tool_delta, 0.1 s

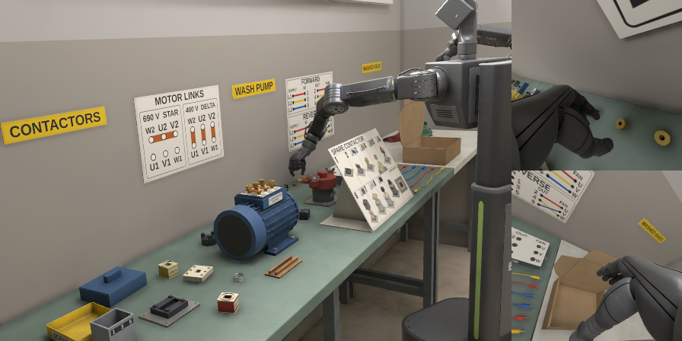R 826 167 2304, 0 100 0, -50 0 86, 81, tips 13 -10 103, 18 89 104, 3 90 105, -11 90 102, -24 88 86. L 147 539 2136, 0 100 0, 92 0 40, 19, tips 13 -17 105, 12 -62 105, 5 -36 62, -8 -34 55, -18 -33 50. Base. Camera 599, -2 23 97, 100 7 0

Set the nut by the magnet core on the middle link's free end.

R500500500500500500500 L506495510500500500500t500500500i500500500m500500500r500500500l500500500 B500500500
